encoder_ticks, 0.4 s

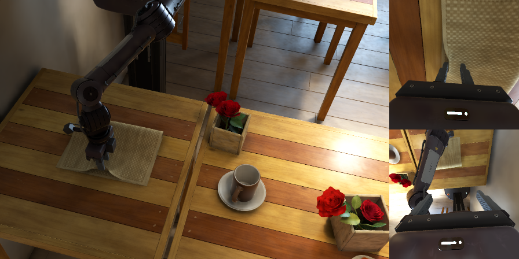R joints 170 -8 -145 73 -16 94 -160, 441 23 1318, 0 0 -100, 0 -100 0, 110. L joints 90 -3 -129 33 -66 32 45, 646 104 825, 0 0 -100, -100 -3 0, 30. Torso joints 696. Camera 1345 498 1892, -65 -11 -76, -23 97 6
3986,1952,399,2884,1866,3116,227,110,3078,2016,577,2425,1297,2413,2556,30,696

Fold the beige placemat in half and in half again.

3986,1952,400,2884,1866,3116,227,110,3082,2025,586,2443,1296,2402,2560,30,696
